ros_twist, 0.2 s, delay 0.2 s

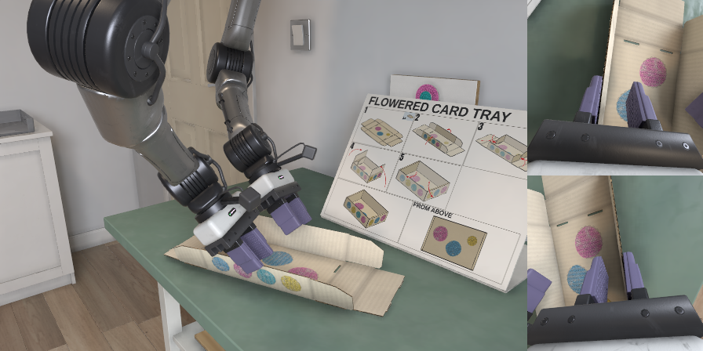R 16 -228 57, 61 -8 -79, -43 -87 -24, 24. L 81 -93 61, 54 -39 -74, -44 -89 14, 35. Base. Camera 85 -909 417, -7 95 -30, 100 7 -3

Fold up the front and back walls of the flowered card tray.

right_twist: {linear: {x: -0.003, y: -0.017, z: -0.017}, angular: {x: 0.05, y: 0.08, z: 0.03}}
right_gripper: {position: 0.000}
left_twist: {linear: {x: 0.000, y: -0.005, z: 0.004}, angular: {x: 0.00, y: 0.00, z: 0.00}}
left_gripper: {position: 0.033}
cmd_vel: {linear: {x: 0.000, y: 0.000}, angular: {z: 0.00}}
